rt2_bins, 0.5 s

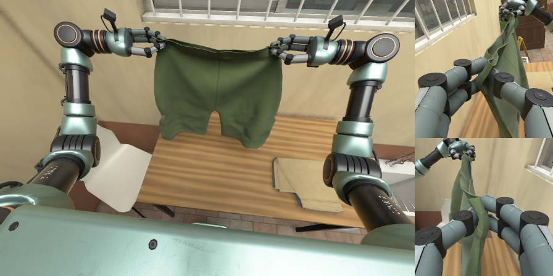R 602 -146 614, 19 98 -9, 97 -17 18, 0, tips 0 -8 146, 12 3 148, -12 4 147. L 604 203 614, 25 -96 -9, -94 -22 -26, 0, tips 0 7 146, 12 -4 147, -12 -3 147. Base. Camera 116 7 832, 56 6 -82, 10 -99 0

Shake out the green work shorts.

0 134 129 126 128 129 128 255 128 128 128 128 128 128 128 128 128 134 129 125 128 128 128 255 128 128 128 128 128 128 128 128 128 194 138 128
